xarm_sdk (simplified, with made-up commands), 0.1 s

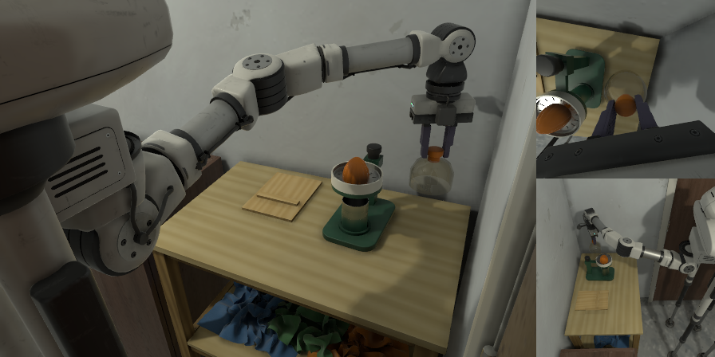R 845 -256 205, 1 -1 -100, 48 -88 1, 32. Base. Camera 43 -417 593, 69 53 -50, 58 -81 -7
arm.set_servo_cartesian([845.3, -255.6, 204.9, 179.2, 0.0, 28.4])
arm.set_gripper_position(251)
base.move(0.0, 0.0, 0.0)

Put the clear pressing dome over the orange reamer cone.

arm.set_servo_cartesian([830.3, -234.9, 267.9, 179.4, 0.0, 28.4])
arm.set_gripper_position(175)
base.move(-0.1, 0.0, 0.0)
